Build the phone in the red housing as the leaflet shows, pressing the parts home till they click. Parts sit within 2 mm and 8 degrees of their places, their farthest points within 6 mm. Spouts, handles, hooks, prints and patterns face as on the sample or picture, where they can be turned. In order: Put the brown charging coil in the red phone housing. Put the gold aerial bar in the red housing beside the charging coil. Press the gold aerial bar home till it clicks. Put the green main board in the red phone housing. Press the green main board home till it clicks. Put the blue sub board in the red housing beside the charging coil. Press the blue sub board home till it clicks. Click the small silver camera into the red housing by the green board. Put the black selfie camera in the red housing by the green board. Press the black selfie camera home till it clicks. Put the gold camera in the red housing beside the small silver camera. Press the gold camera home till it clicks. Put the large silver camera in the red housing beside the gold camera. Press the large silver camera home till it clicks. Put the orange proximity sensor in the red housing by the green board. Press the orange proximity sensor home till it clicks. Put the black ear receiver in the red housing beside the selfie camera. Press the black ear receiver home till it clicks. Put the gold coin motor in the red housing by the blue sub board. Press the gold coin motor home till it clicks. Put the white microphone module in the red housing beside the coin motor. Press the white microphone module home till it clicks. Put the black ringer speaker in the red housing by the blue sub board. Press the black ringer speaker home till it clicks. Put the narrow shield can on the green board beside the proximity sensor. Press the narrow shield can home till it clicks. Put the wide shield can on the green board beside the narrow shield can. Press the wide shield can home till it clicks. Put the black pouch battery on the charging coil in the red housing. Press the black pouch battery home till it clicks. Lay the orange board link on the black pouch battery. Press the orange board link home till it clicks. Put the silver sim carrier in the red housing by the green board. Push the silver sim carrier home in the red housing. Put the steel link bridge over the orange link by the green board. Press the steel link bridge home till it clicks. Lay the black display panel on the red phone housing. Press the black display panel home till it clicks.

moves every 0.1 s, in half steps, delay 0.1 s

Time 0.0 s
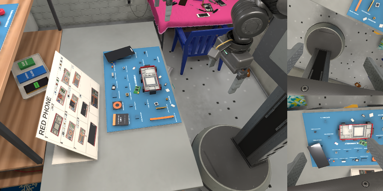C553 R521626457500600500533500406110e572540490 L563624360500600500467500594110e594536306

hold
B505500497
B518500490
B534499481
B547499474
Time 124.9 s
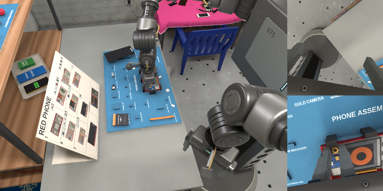C553 R505700412500600501484499599015e511599463 L545651301500600500424500565110e565552250

hold
hold
hold
R500500500500500500485
hold
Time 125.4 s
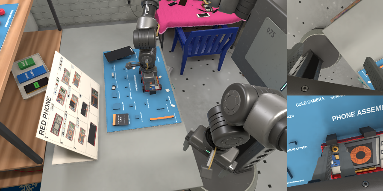C553 R505700412500600501484499599015e511599463 L545651301500600500424500565110e565552250

hold
hold
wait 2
R502502500
R502506500
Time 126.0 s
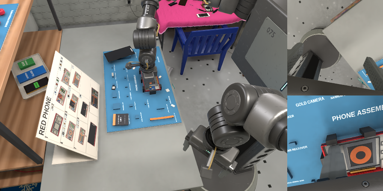C553 R505700412500600501484499599000e511599463 L545651301500600500424500565110e565552250

R500508500
R500510500
R500510500
R500512500
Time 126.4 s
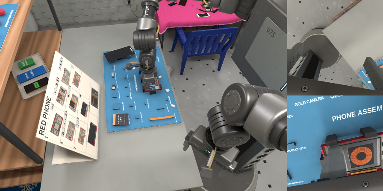C553 R505701412500600501484499599000e511600463 L545650301500600500424500565110e565552250

R500514502
hold
hold
R500496500
R500482502500502500500
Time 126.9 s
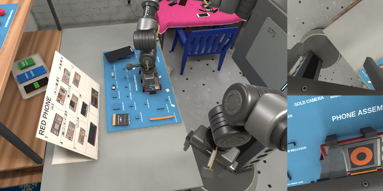C553 R505701412500600501484499599000e511600463 L545650301500600500424500565110e565552250

R502476504498512500500
R507476507498526500514
R514484515500544500500
R516486518500558500500
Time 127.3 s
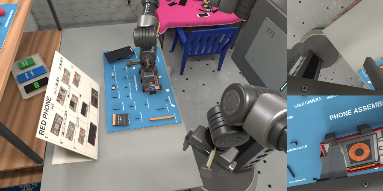C553 R506697413500600500495500600000e512598466 L545651301500600500424500565110e565552250

R519492526500572500500e511496527
R521492528500586500500e514496531
R526494531500596500500e516500534
R528496533500602500500e518506536
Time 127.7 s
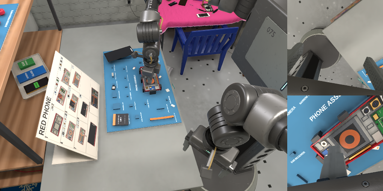C553 R510695418500600500544500590004e515598472 L545650301500600500424500565110e565552250

R530498537500608500500e520504538
R530500537500610500500
R530502537500610500500
R528504535500608498500
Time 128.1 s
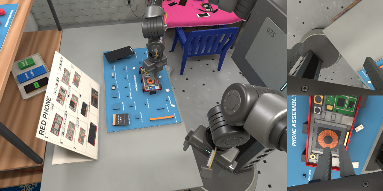C553 R515695425499600500592501539014e519599480 L545650301500600500424500565110e565552250

R528504533500602498500
R526506531500594500500e521506528
R523510528500584500500e519504524
R519512524500572500500
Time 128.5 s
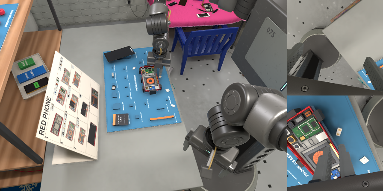C553 R521696431500600500596500473014e523600486 L545651301500600500424500565110e565552250

R514512517500554500500
R512510513500538500500
R507506505500522500500
hold
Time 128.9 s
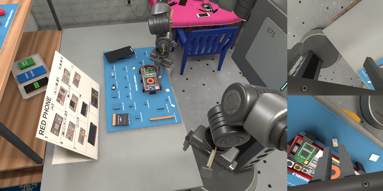C553 R523698434500600500583500444014e525602488 L545650301500600500424500565110e565552250

hold
hold
hold
R500504502500504500500
R504508504500508500500
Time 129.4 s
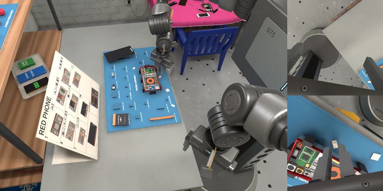C553 R523698435500600500580500441014e525602489 L545651301500600500424500565110e565552250

R504512504500510498500
R504512504
R502512502
R502510500
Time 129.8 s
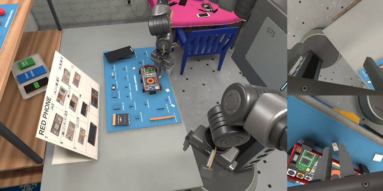C553 R524701435500600500577500436014e526604489 L545651301500600500424500565110e565552250

R500508498
R498508498
R498510498
R500512498
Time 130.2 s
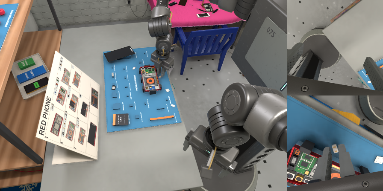C553 R524702435500600500577500437014e526605489 L545651301500600500424500565110e565552250

R500512498
R500512498
R498510498
R500506500
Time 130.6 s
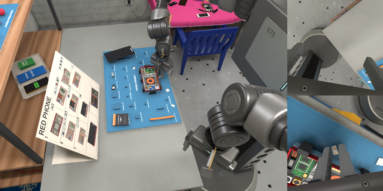C553 R524705435500600500577500437014e525606488 L545651301500600500424500565110e565552250

R500504500
hold
hold
R500500500500500500493
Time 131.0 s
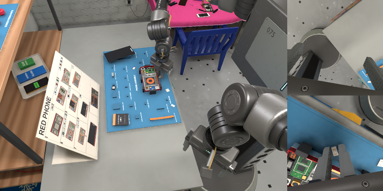C553 R524706435500600500577500437014e525607488 L545651301500600500424500565110e565552250

hold
hold
R500500500500500502497
hold
